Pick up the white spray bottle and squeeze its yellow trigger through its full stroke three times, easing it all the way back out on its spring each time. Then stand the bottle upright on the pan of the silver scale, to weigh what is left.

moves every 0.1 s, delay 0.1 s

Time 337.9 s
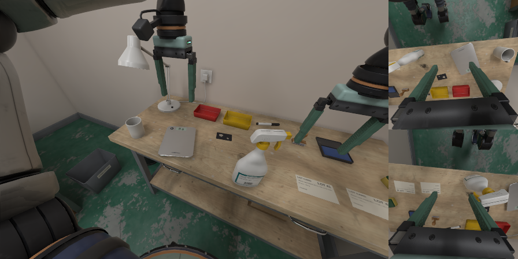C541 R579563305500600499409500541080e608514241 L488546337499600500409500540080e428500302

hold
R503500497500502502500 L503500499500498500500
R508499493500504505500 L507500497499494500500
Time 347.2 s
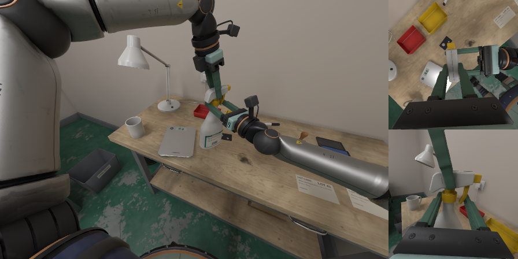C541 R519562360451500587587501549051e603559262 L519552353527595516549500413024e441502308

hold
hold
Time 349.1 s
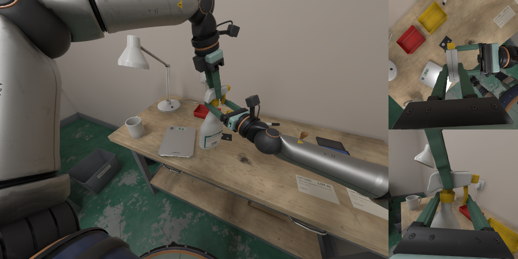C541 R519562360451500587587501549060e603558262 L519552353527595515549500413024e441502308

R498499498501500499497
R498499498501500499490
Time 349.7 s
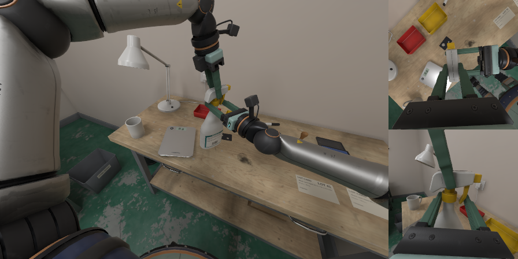C541 R519562360451500587587500549051e603558262 L519552353528595516549500413024e441502308

hold
hold
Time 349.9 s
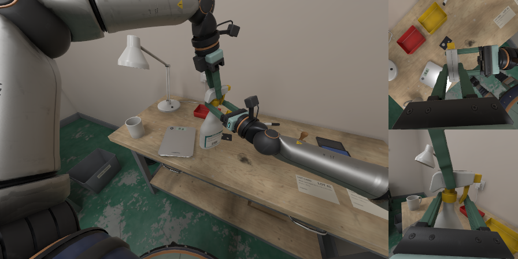C541 R518562360451500587587501549051e603559262 L519552353527595516549500413024e441502308

R501499500500500499510
R501499500500500499506
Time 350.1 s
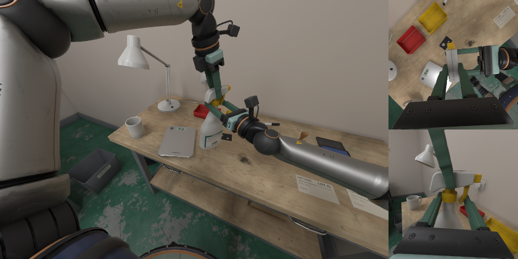C541 R519562360451500587587501549052e603559262 L519552353527595515549500413024e441502308

R499499499
R500499499501499500497
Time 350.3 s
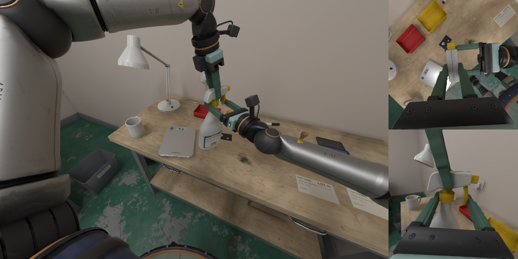C541 R519562360451501587587500549060e603558262 L519552353527595515549500413024e442502308

R501499500
R501500500500500500504
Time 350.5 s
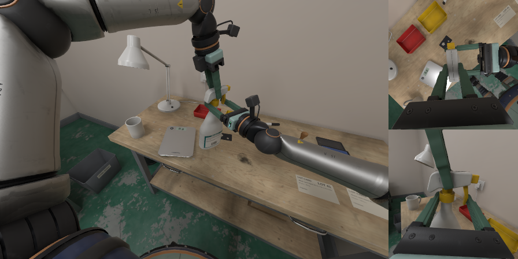C541 R519562360451500587587500549062e603558262 L519552353527595515549500413024e441502308

R501500500
R501500500500500500505
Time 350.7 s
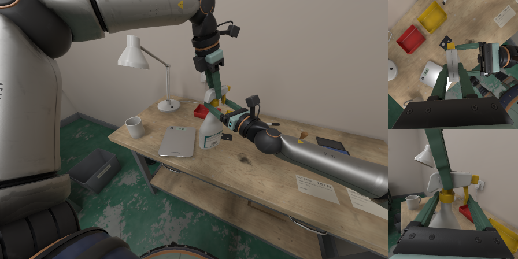C541 R519562360451500587587500549066e603558262 L519553353527595515549500413024e442502308

hold
R501499500500500500495
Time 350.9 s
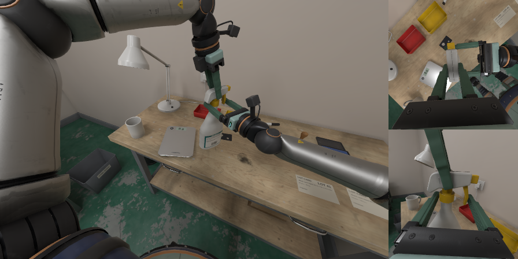C541 R520562360451500587587500549071e603558262 L519553353527595515549500413024e442502308

R499499499
R498500498500500500488
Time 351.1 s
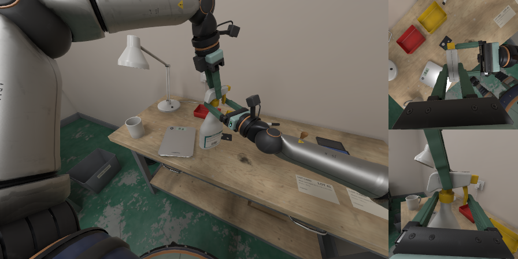C541 R520561360451500587587500549066e603558262 L519553353527595515549500413024e442502308

R497500498
R497500498
